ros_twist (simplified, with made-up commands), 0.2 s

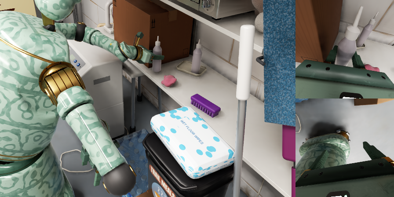R 248 -217 466, -21 0 -98, 0 -100 0, 110. L 762 98 708, 94 3 -34, 4 -100 0, 43. Camera -8 -1022 1414, 44 69 -58, 85 -52 2

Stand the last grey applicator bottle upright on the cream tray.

right_twist: {linear: {x: 0.000, y: 0.000, z: 0.000}, angular: {x: 0.00, y: 0.00, z: 0.00}}
right_gripper: {position: 0.110}
left_twist: {linear: {x: -0.002, y: 0.003, z: 0.073}, angular: {x: 0.00, y: 0.00, z: 0.00}}
left_gripper: {position: 0.040}
